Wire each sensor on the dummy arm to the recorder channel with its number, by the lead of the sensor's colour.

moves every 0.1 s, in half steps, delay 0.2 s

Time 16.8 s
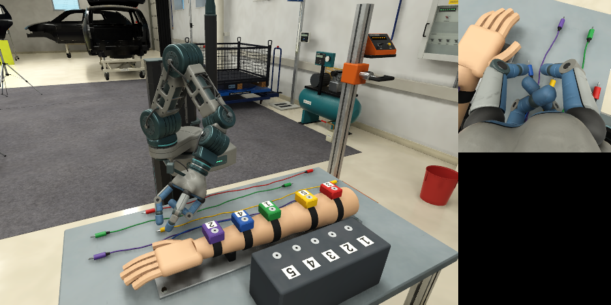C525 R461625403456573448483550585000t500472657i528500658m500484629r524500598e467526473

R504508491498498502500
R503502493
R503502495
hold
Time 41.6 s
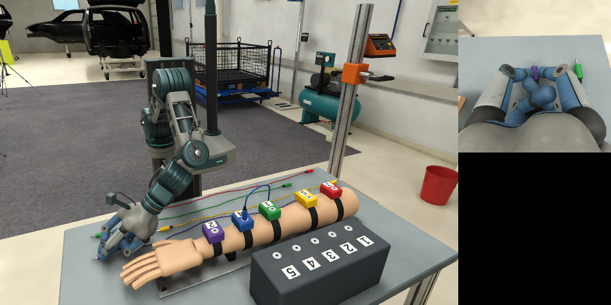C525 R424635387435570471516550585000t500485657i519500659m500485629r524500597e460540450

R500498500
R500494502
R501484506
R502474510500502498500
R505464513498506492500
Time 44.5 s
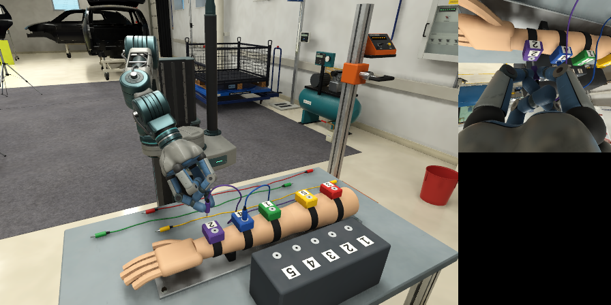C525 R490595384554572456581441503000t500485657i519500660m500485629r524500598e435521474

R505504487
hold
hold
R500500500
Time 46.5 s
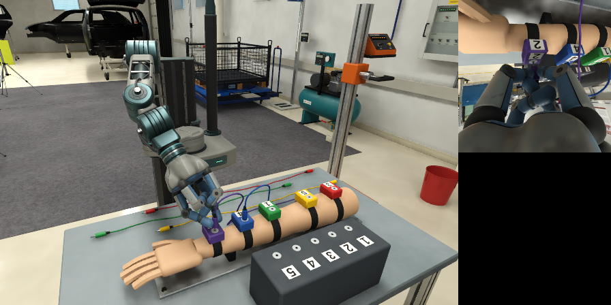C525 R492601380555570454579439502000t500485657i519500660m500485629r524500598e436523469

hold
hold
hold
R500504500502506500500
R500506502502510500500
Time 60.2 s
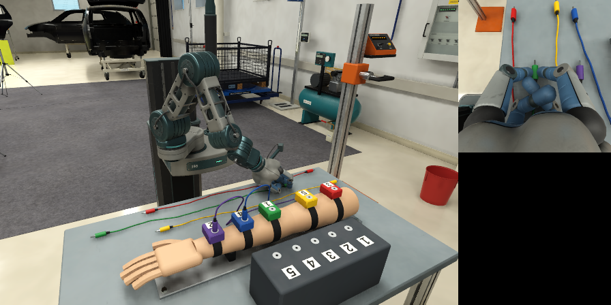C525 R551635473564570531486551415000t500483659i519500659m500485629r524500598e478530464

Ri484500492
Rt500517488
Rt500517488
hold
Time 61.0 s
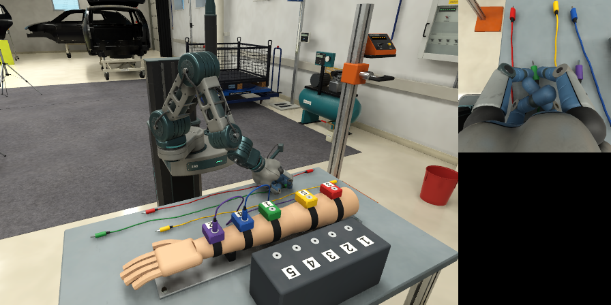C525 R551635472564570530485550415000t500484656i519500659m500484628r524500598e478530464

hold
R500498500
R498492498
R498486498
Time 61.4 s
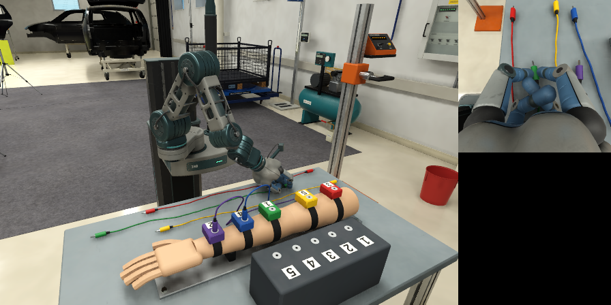C525 R551635472564571530485550415000t500485656i519500659m500484628r524500598e478529464

R495476497498500500500
R492466493495496503500
R487452488487492507500
R484440481477486509500
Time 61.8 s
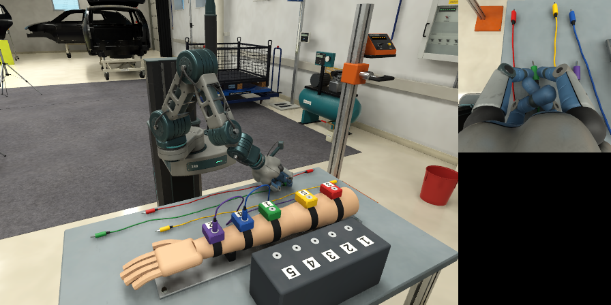C525 R551632472564571530485549414000t500485656i519500659m500484628r524500598e474526467

R480434476468480513500
R474430465461476517500
R470426453455474520500
R464424444451472521500
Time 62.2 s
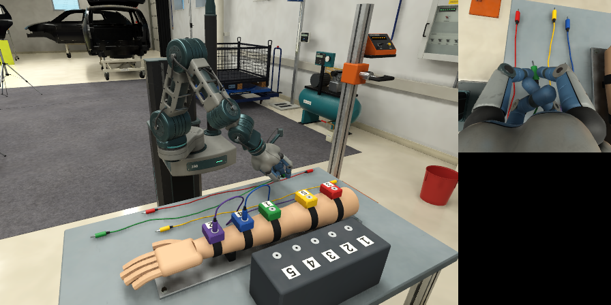C525 R547619467555580523492532406000t500485656i519500659m500484628r524500598e464519478

R462428437449470521500
R461434431449470521500
R461442424449470521500
R462448420449470521500
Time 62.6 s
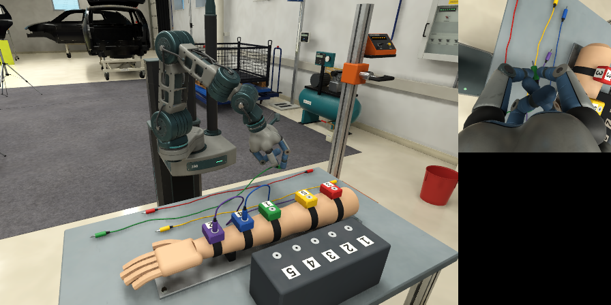C525 R538604455540591502510498401000t500485656i519500659m500484628r524500598e455516487

R464454416449472521500
R467462413449472521500
R471470410447470522500
R476478409447470522500
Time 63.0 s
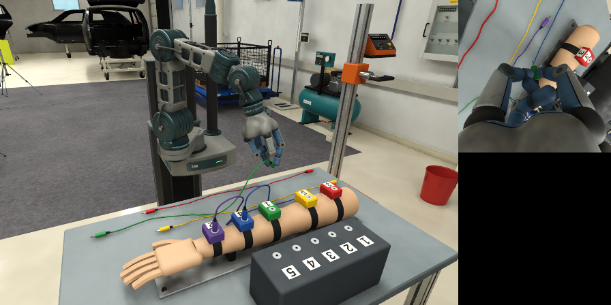C525 R530594437530593477532467411000t500485656i519500659m500484628r524500598e452516490

R482486408447472522500
R489494410449472521500
R497504419453474520500
R503508428461478517500
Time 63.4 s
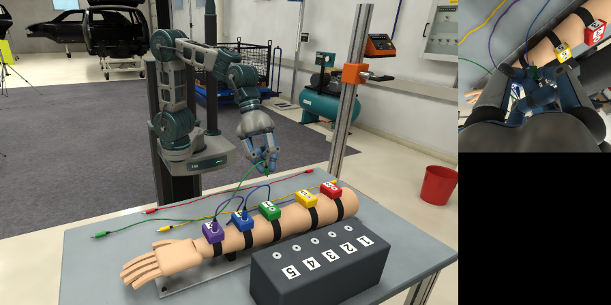C525 R525590418524583450555446436000t500485656i519500659m500484628r524500598e454516489

R511512436470484513500
R513516444481490506500
R512514459490496502500
R509510474
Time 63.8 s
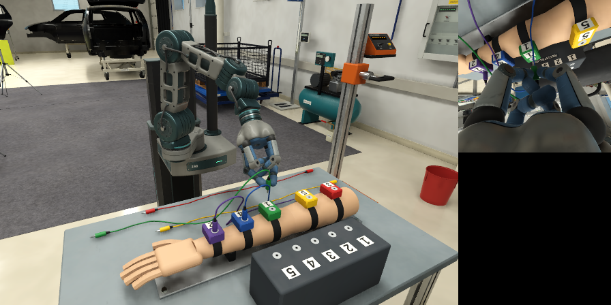C525 R526591403524572435569440459000t500485656i519500659m500484628r524500598e460516485

R507506486498500500500
R505504493
R501502496
hold
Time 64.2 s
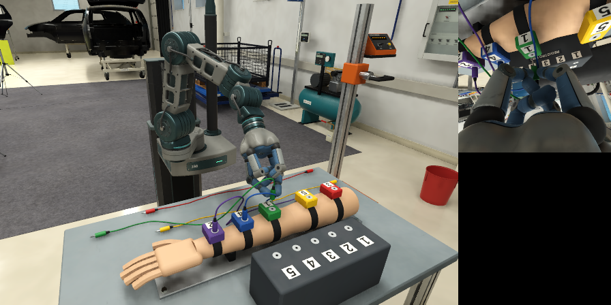C525 R528593398524571433569439461000t500485656i519500659m500484628r524500598e463517483

hold
hold
hold
hold
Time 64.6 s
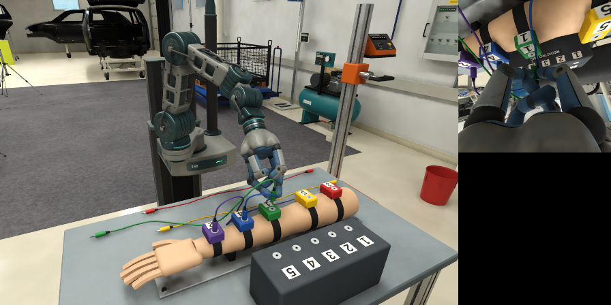C525 R528593398524570433569439461000t500485656i519500659m500484628r524500598e463517483

hold
R500504500
R500510502
R500512502498500500500
R500512502
R500510500
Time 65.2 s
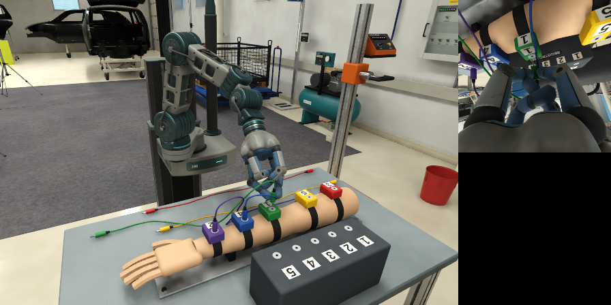C525 R528595398524570433569439462000t500485656i519500659m500484628r524500598e464517482

R500508500
R500508500
R500508500
R500508500
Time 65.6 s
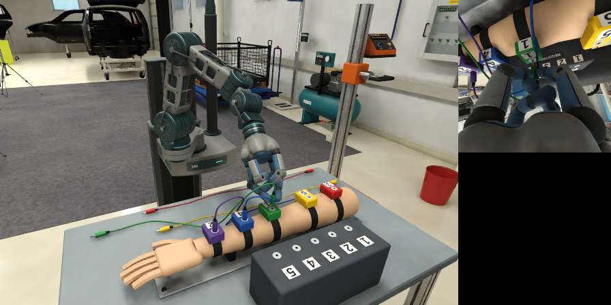C525 R528597398524570433570439462000t500485656i519500659m500484628r524500598e465517482

R500506498
hold
hold
hold
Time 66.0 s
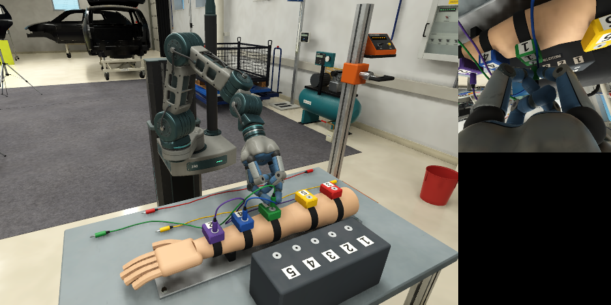C525 R528597398524570433569439462000t500485656i519500659m500484628r524500598e465518482

R500506502500506500500
R500508502500510500500
R500508500500496502500
R499506496500482502500
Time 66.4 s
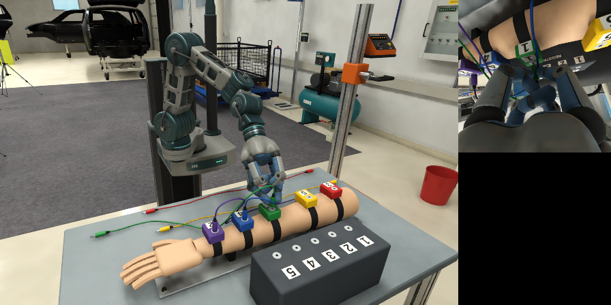C525 R528598398522570432568439460000t500485656i519500659m500484628r524500598e467518482

R499504496500488500500
R500504500500502500500
R500504502500508500500
hold
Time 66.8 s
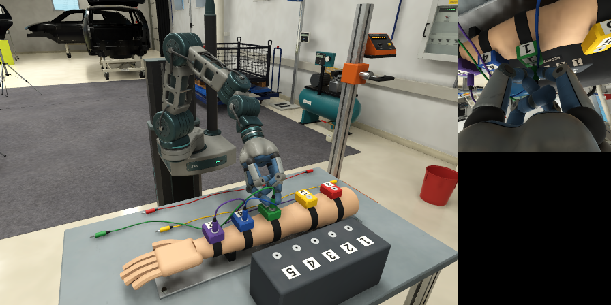C525 R528599398526570433570439463000t500485656i519500659m500484628r524500598e465518481

hold
Rt500492500i506500500
Rt500487500i508500500
Rt500489498
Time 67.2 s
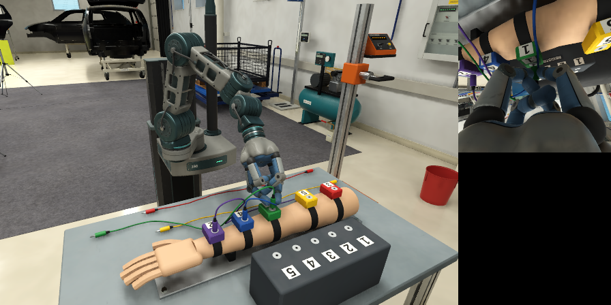C525 R528599398524570433570439462000t500484656i519500659m500484628r524500598e465518482

Rt500491500i506500500
Rt500500501i501500499
Rt500503503i499500499
Rt500504502i498500499
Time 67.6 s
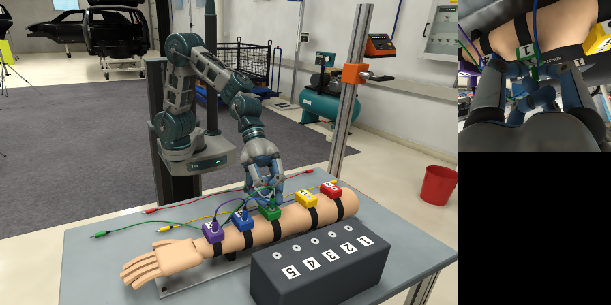C525 R528599398524570433570439462000t500473656i526500659m500484629r524500598e466518481

hold
hold
hold
R502492498500500508500
R503482497497500515500
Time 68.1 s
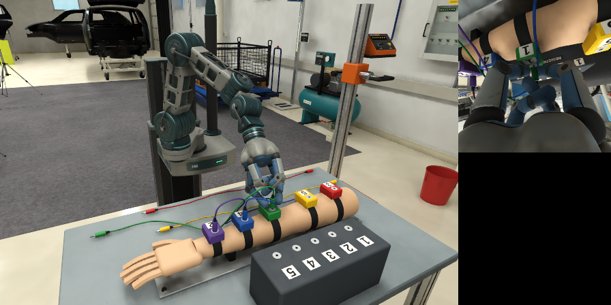C525 R528599398524570433570439462000t500476657i525500658m500484629r524500598e466518481

R507478496496500519500
R505478497496500517500
R503484497497500513500
R502492498498500509500
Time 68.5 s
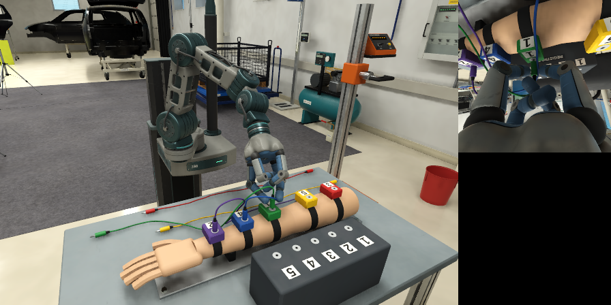C525 R529595397515571431577448464000t500476657i525500658m500484629r524500598e469518482

R500496498499500504500
hold
hold
Rt500511501i493500500
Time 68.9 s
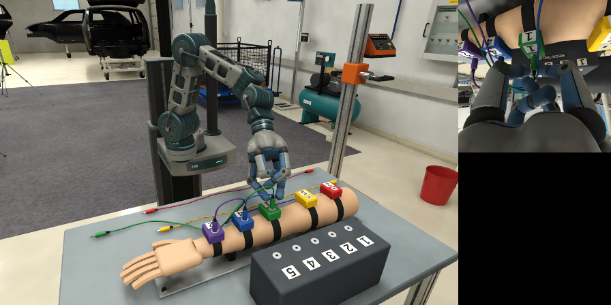C525 R529594397514571431579450464000t500476657i525500658m500484629r524500598e471518482

hold
Rt500513500i493500501
Rt500515497i491500499
Rt500517495i489500497
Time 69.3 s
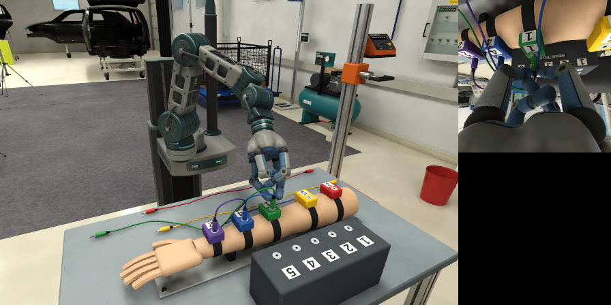C525 R529594397514571431579450464000t500483660i521500659m500485630r524500598e471518482

Rt500520492i488500496
Rt500524487i487500495
Rt500528482i486500494
hold
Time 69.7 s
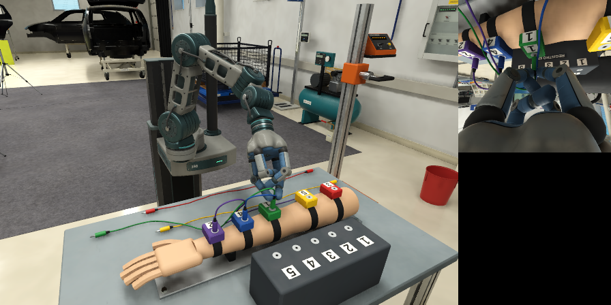C525 R529594397513571431579450464000t500486661i518500659m500487632r524500598e471518482

Rt500527482
Rt500527482i487500495
Rt500528482
hold
